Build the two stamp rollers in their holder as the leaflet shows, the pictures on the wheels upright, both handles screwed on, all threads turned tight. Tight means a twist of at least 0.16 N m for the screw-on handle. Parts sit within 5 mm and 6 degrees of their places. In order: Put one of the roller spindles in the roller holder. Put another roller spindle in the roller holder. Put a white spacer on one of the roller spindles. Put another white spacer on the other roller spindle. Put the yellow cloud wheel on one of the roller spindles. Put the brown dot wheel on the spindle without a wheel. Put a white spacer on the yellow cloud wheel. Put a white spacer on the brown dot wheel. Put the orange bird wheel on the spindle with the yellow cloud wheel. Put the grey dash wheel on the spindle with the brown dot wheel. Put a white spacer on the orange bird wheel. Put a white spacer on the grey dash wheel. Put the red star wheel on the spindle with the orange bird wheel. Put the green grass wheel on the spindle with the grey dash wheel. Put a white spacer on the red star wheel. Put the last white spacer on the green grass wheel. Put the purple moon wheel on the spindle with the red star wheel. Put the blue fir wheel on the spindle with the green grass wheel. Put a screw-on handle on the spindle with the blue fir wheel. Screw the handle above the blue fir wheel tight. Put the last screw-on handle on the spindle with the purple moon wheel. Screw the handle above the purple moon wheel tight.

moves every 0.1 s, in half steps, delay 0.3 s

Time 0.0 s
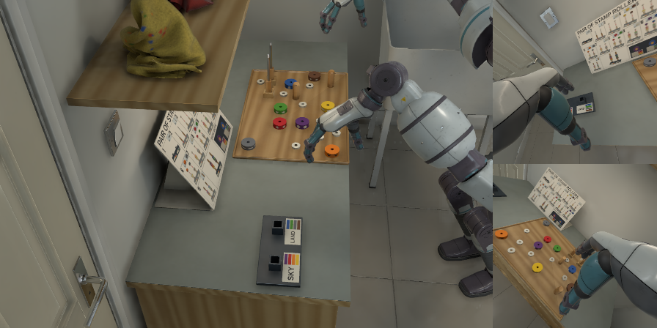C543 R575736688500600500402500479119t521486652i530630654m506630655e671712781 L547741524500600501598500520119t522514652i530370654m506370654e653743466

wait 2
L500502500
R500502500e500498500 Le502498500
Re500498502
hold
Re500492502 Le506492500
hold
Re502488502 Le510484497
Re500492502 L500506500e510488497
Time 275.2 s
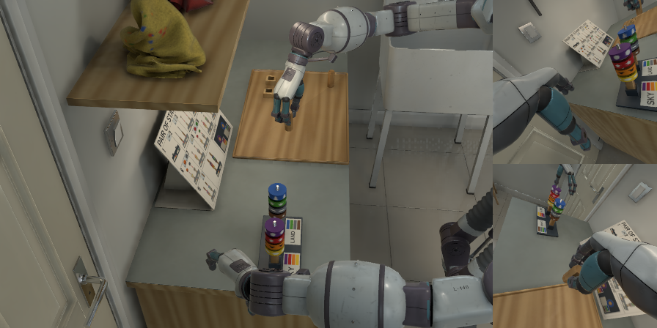C543 R520760587500600501442500418019t522538653i533578654m509576655e620727677 L480773437485597521558526423119t522514652i530370654m506370654e610709385

R483474390499426498500
R483472390500426500500
R483472390500426500500e404464377
R485476390500426500500t499513497m500492497e412456370
R483474392500428500500
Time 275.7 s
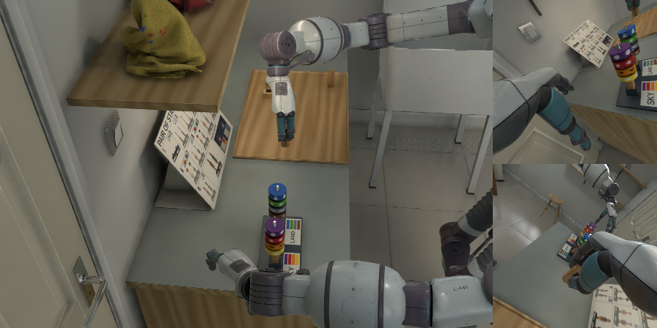C543 R516754559500600500504500400019t522538653i533578654m509576655e594725653 L480773437485597521558526423119t522514652i530370654m506370654e610709385

R485472391500428500500e424432358
R485476391502426499500e429404360
R485476396503430501500e438384361
R485476407503436501500e456394362
R489480431501452502500e474422390
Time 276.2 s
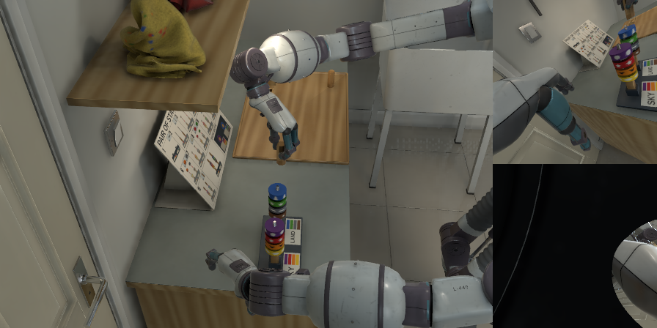C543 R512747531501600499564499423019t522537653i533577654m509576655e572714620 L480773437485597521558526423119t522514652i530370654m506370654e610709385

R494490455501470502500e487450427
R495494483501486502500e495470467
hold
hold
hold
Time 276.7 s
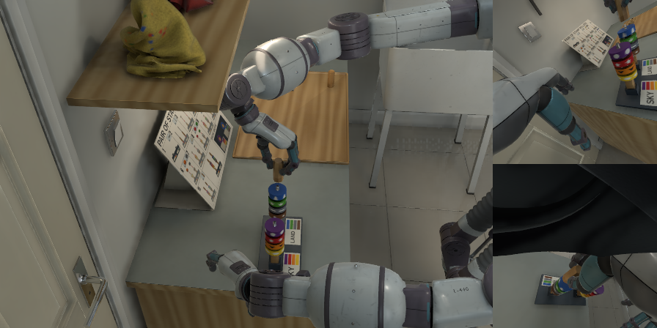C543 R509743510501600500593499462019t521537653i533577654m509576655e562692590 L480773437485597521558526423119t522514652i530370654m506370654e610709385

hold
hold
hold
hold
hold
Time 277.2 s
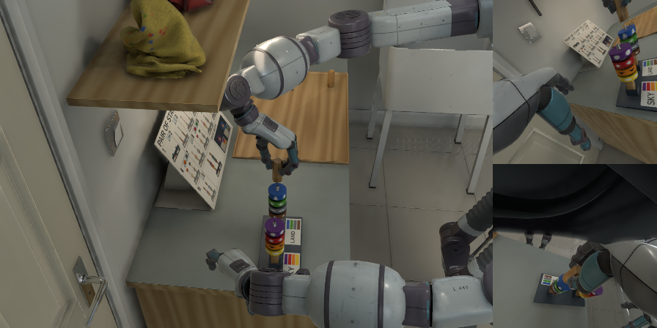C543 R508742510500600500593500464019t521537653i533577654m509576655e562690589 L480773437485597521558526423119t522514652i530370654m506370654e610709385

hold
hold
R498510490497500497500e500496489
R498520484494500496500e499492481
R498524486e499492483
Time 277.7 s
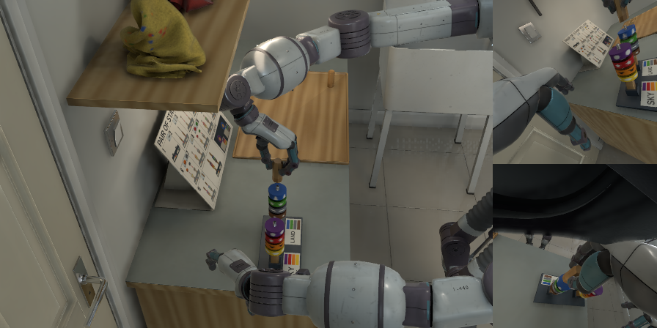C543 R508742510500600500593500464019t521537653i533577654m509576655e562690589 L480773437485597521558526423119t522514652i530370654m506370654e610709385

R498520494e499492492
R499516498500500500500e498494496
R500514500e497496499
R500510500e498496501
R500508500500504500500
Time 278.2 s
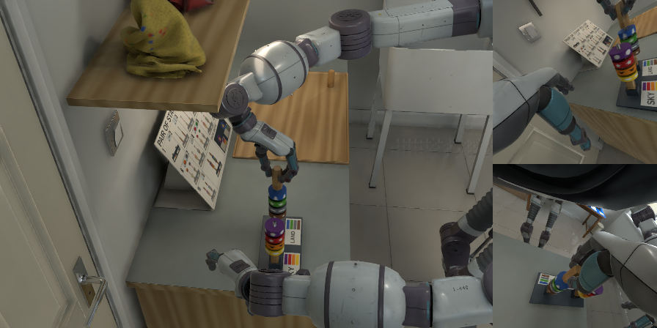C543 R508747507502600498593497464019t521537653i533577654m509576655e562689586 L480773437485597521558526423119t522514652i530370654m506370654e610709386

R500508500499524498500
R499508503499548498500
R500508504500578500500
R500508506500598500500
R502508506498608501500
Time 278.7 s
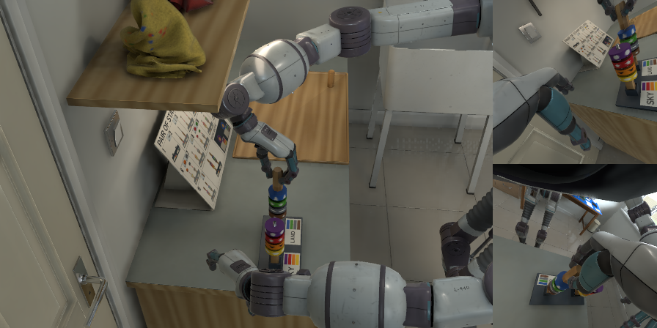C543 R508747507502600497589497455019t521537653i533577654m509576654e562688588 L480773437485597521558526423119t522514652i530370654m506370654e610709385

R503508503496606502500e529508637
R503508501496596502500e528488616
R503506501496588500500e523468592
R503506501496580500500e518426569
R503508501496570502500e509390544
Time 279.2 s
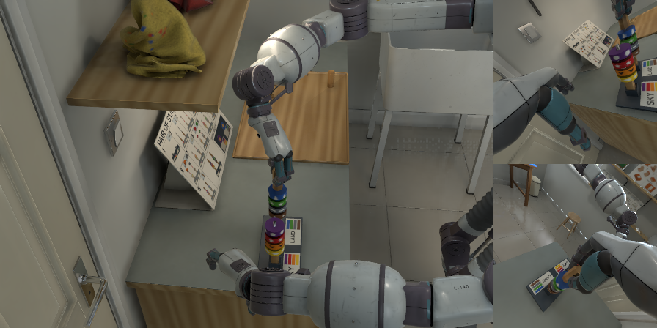C543 R508747508499600498525499403019t521537653i533577654m509576654e566692618 L480773437485597521558526423119t522514652i530370654m506370654e610709385

R503506501498560501500e506384519
R504508500498556501500
R503506501498554501500e504442500
R503508501498554501500
R503508501500556500500
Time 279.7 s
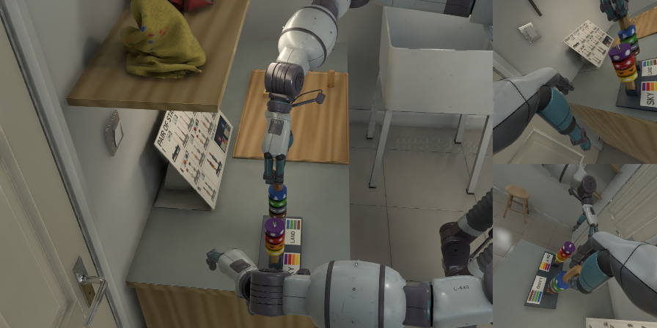C543 R509747508498600498463497407019t520537653i533577654m509576654e569671631 L480773437485597521558526423119t522514652i530370654m506370654e610709385

R502508499500558500500t502514496i500496499m499492497
R501506497501560502500
R500506496501570502500
R501506497503582501500e482508451
R500506496502592499500e476502427
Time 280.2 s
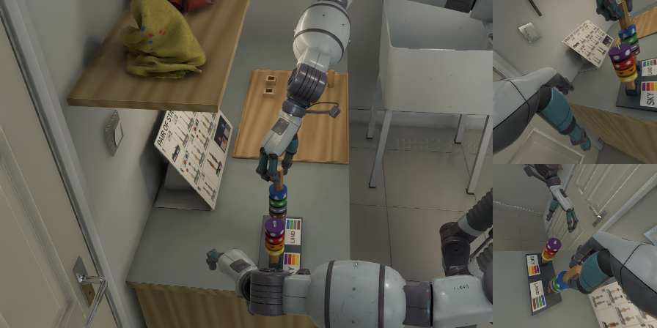C543 R509747508497600498424497435018t521537653i534577654m509576654e569661630 L480773437485597521558526423119t522514652i530370654m506370654e610709386

R500506496503602501500
R500504494503610501500e474510390
R498504496504614500500
R498504496504604500500e482522384
R500504496504584500500
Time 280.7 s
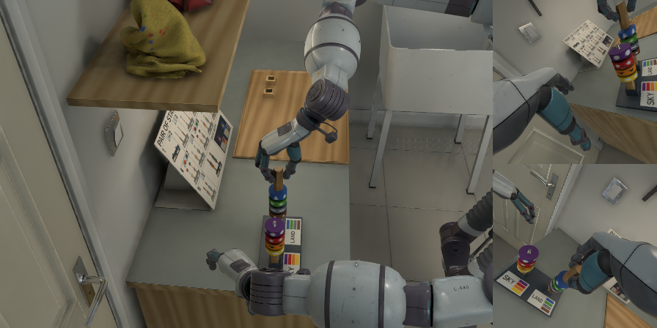C543 R509747507497600500400497507018t521538653i534577654m509576654e565663617 L480773437485597521558526423119t522514652i530370654m506370654e610709385

R501504497504558500500
R502504499504530500500
hold
hold
hold
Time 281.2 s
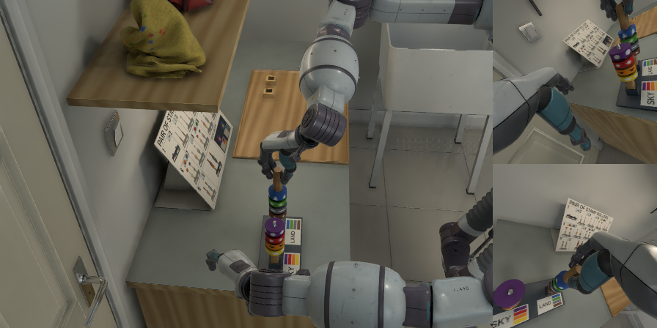C543 R509747507499600502430498571018t521538653i534577654m509576654e561669594 L480773437485597521558526423119t522514652i530370654m506370654e610709385

Rt501507498i499497499m500495498
R497502499t500501500i500499500m500499500
Rt500499500i500501500m500501500
hold
Rt500499500i500502500m500501500
Rm500501500
